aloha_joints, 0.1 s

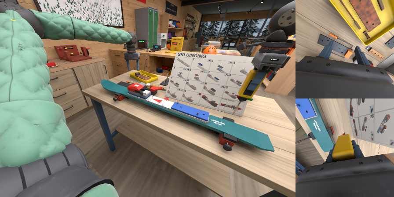R joints 132 38 -112 110 -58 85 -25, 665 -104 1050, 0 0 -100, 100 0 0, 42. L joints -29 125 24 91 120 -80 34, 754 588 984, 1 0 -100, 34 -94 1, 66. Torso joints 445. Base. Camera 136 51 1224, 70 45 -55, 54 -84 0
[-0.505, 2.173, 0.425, 1.588, 2.091, -1.403, 0.597, 0.60, 2.303, 0.656, -1.948, 1.921, -1.011, 1.483, -0.439, 0.38, 0.445, 0.000, 0.000, 0.000]

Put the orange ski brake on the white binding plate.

[-0.426, 2.176, 0.349, 1.639, 2.111, -1.390, 0.966, 0.60, 2.304, 0.656, -1.948, 1.920, -1.010, 1.485, -0.439, 0.29, 0.445, 0.000, 0.000, 0.000]
